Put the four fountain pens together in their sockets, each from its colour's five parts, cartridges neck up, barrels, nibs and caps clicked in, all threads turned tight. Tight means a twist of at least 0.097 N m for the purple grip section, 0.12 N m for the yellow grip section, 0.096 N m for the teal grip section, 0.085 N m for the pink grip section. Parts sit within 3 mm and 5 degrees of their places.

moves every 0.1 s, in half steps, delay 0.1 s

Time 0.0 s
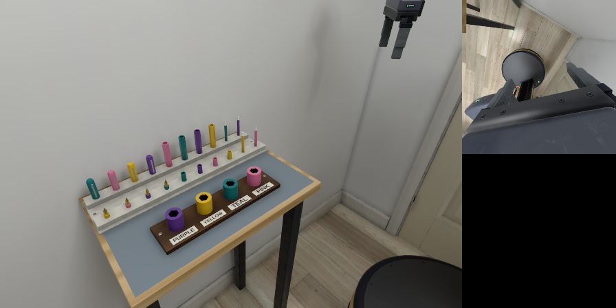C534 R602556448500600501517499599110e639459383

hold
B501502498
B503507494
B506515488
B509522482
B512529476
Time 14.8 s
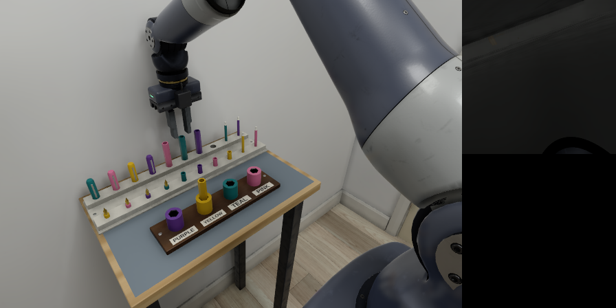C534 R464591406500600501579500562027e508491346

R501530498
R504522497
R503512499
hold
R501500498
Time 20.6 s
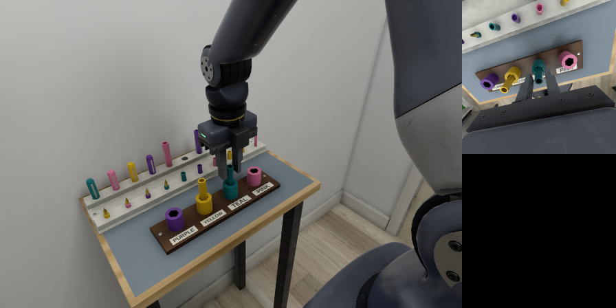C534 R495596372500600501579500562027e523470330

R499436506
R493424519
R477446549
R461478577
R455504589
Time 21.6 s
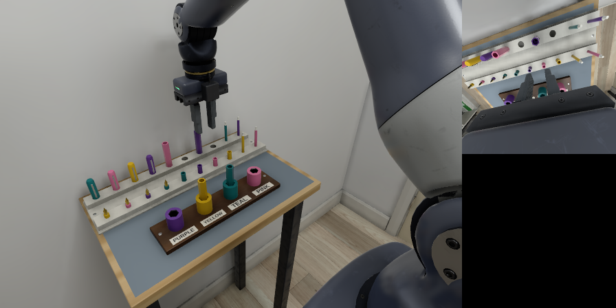C534 R479585402500600500579500562027e517481342

R476522546
R485516529
R494506512
R501502503
hold
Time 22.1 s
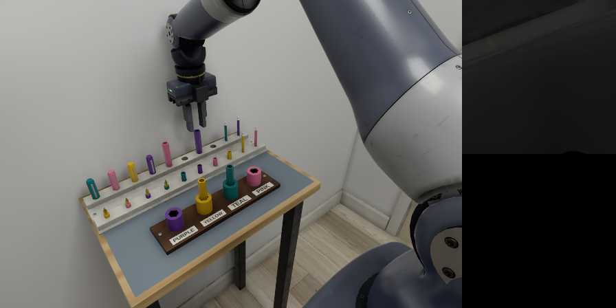C534 R473590413500600500579500562027e513491350

hold
R501512498
R502528496
R502530496
R501524498
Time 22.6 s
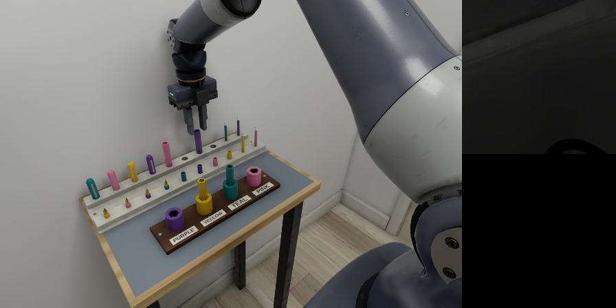C534 R474594413500600501579500562027e512492351

R500512500
R501504498
hold
R501500498500500500473
hold
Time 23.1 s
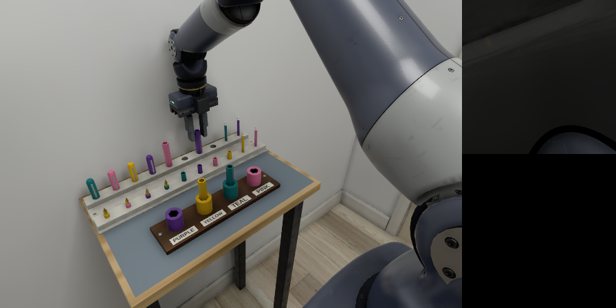C534 R473597413500600501579500562027e512494352

hold
R503498499
hold
hold
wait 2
R500480500
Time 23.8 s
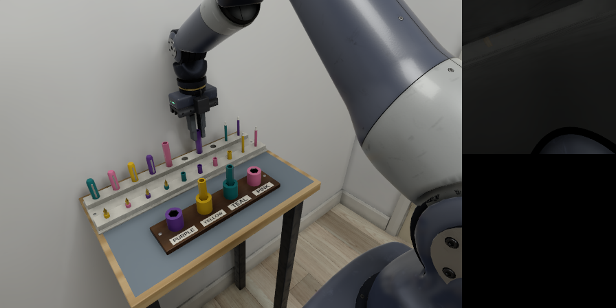C534 R474597413500600501579500562014e512494352

R501462494
R498456468
R496458437
R493468416
R493480404
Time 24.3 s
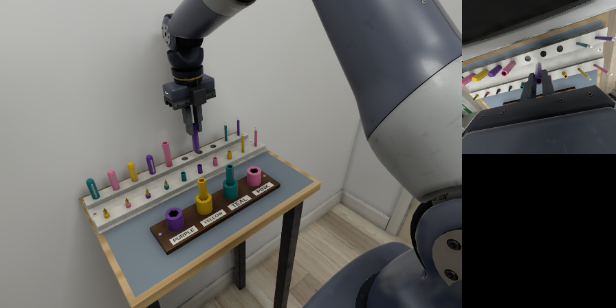C534 R473588404500600501579500562014e513486346

R493486400
R492488402
R493492400
R493494400
R491496399
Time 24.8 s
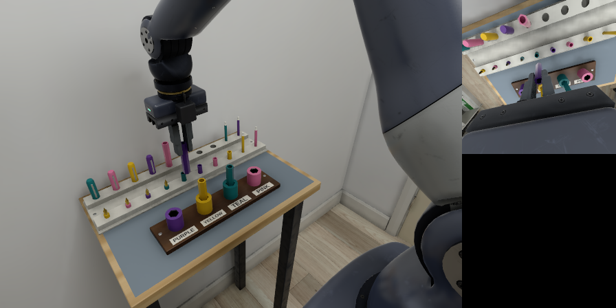C534 R470585376500600501579500562014e514474330

R491498403
R493500416
R494500428498500499500
R496502446
R499504466
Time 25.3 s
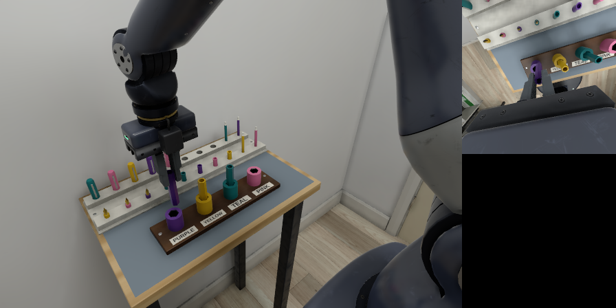C534 R467586353500600501579499562014e515468317

R501504485
hold
hold
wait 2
R501502498
R500506500
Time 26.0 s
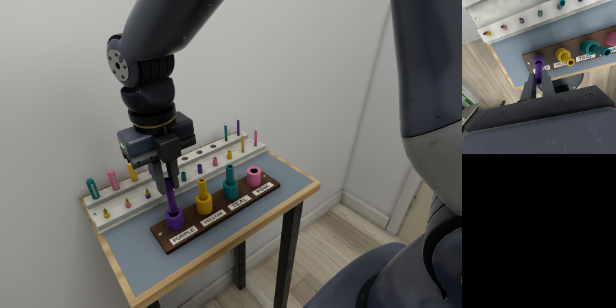C534 R467586350500600500579500562014e515467315

R502510501
R502514501
R503520499
R503524499
R502530501502500501500
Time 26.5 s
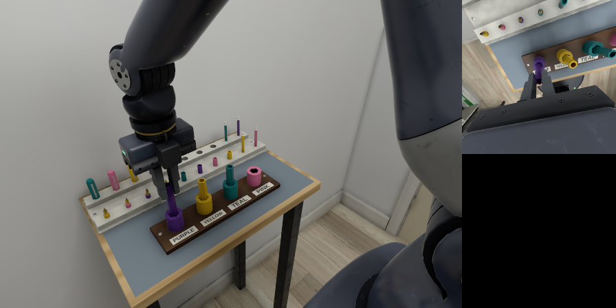C534 R467590350500600500579500562014e513469317

R503532499
R502530501
R502528501
R502520501
hold
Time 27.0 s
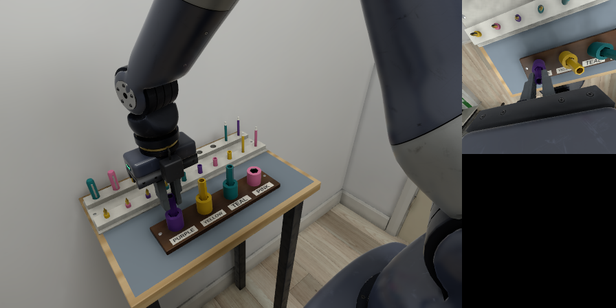C534 R467596350500600501579500562014e509471319

R502510501
R503502499
R503498499
R502496501
R502494501
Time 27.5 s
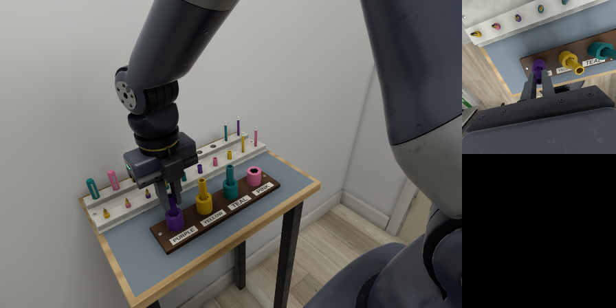C534 R467596350500600501579500562014e509471319

hold
hold
R502496501500500500513
R502498501
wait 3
R503500499
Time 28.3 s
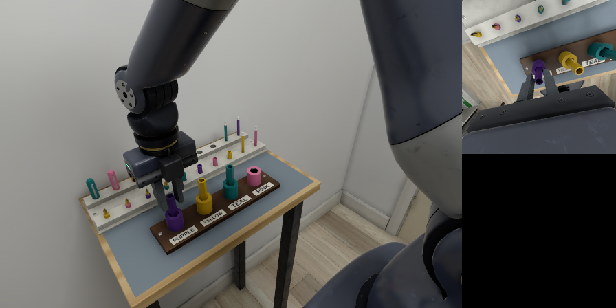C534 R467596350500600501579500562027e509471319

hold
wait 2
R501482498
R503462499
R501442503
R501430512
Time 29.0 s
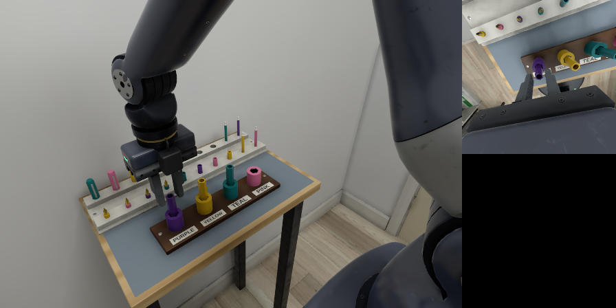C534 R467591350500600501579500562027e511469317

R493442539
R484464571
R481490587
R481506591
R480516593
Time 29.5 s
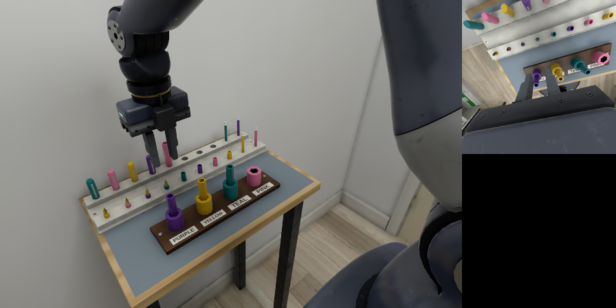C534 R463580366500600500579500562027e514469320

R479520590
R481524587
R481524585
R482524574
R486522558
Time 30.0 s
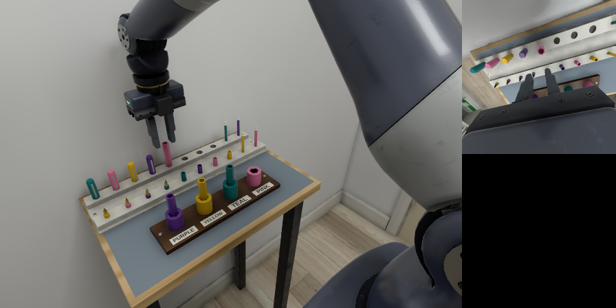C534 R457587391500600500579500562027e507483336

R491518540
R495512527
R498506513
R501502503
hold
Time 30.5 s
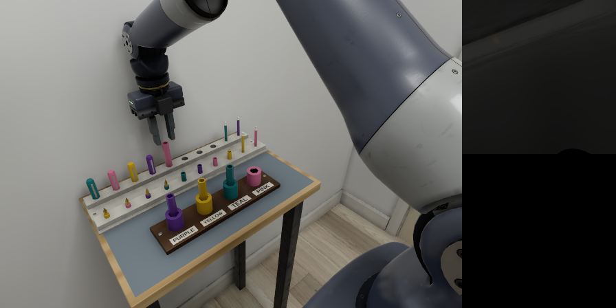C534 R455591399500600501579500562027e504491343

hold
R501512498
R501526498
R501530498
R501522498
R502512501
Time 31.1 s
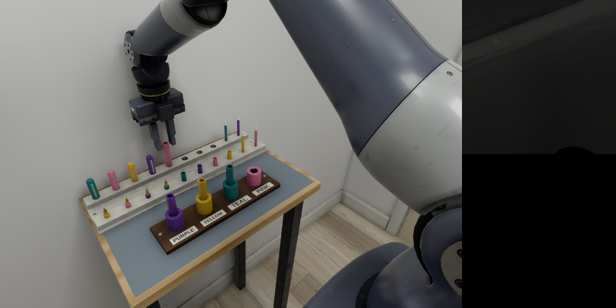C534 R455595399500600501579499562027e503493344

R502504501
hold
R501498498500500500473
hold
hold
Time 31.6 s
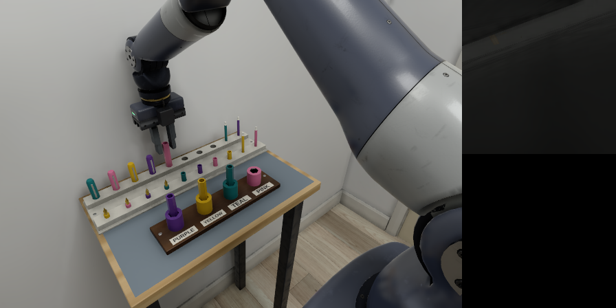C534 R455597399500600501579499562022e502494345

hold
hold
hold
R503480499
R508462497
R537456490
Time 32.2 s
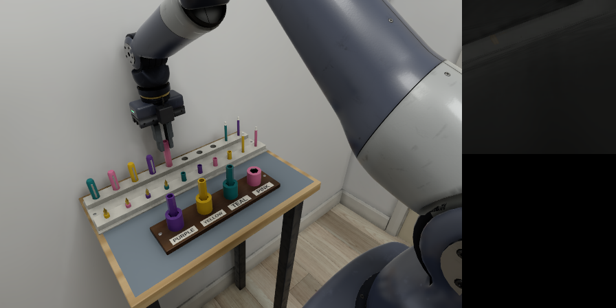C534 R455594399500600501579499562014e503493344

R569466479
R588474473
R598482471
R601484469
R602486467
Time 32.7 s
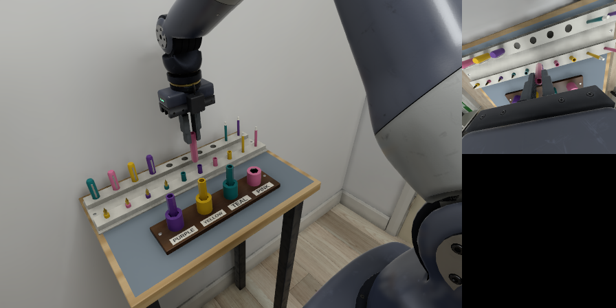C534 R476587393500600501579500562014e514479338

R602488467
R600490470
R591494472
R575498476
R554502483
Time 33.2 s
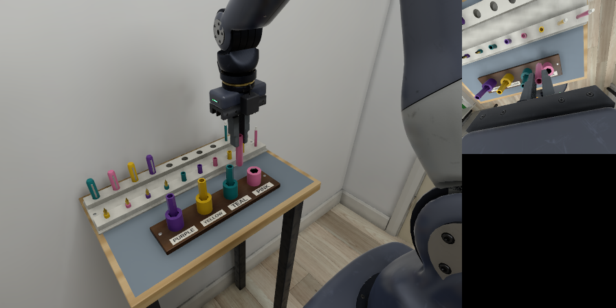C534 R502585384500600501579500562014e529468331

R537506490
R519504494
R505500498
hold
hold
hold
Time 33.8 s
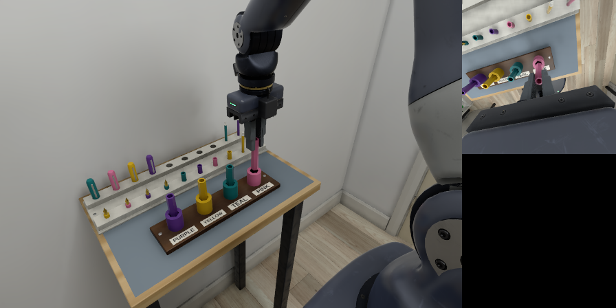C534 R509586382500600501579499562014e533466329

R500504500
R500508500
R501510498
R501512498
R501520498
R501526498
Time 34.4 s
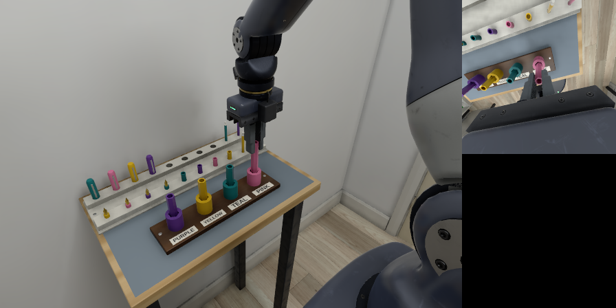C534 R508588382500600501579499562014e532467330

R501530498
R503534499
R502534501
R503534499
R503528499
